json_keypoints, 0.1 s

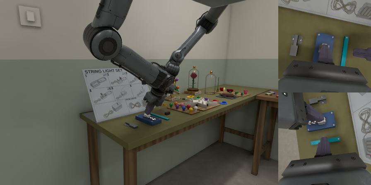R 351 -97 78, -1 50 -87, 100 1 0, 0. L 343 -4 52, 51 0 -86, 1 -100 0, 0. Base. Camera -300 580 321, 76 -62 -19, -63 -77 0
{"right": {"points": [352.4, -156.5, 182.2, 341.4, -97.0, 78.0, 361.4, -96.8, 77.9]}, "left": {"points": [282.0, -4.3, 155.0, 342.9, -14.0, 51.5, 342.7, 6.0, 51.5]}, "base": [0.0, 0.0, 0.000]}

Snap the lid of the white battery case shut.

{"right": {"points": [352.3, -156.8, 182.2, 340.5, -97.2, 78.2, 362.2, -97.1, 78.1]}, "left": {"points": [282.8, -5.5, 155.1, 343.6, -22.7, 51.6, 343.3, 12.3, 51.5]}, "base": [0.0, 0.1, 0.000]}
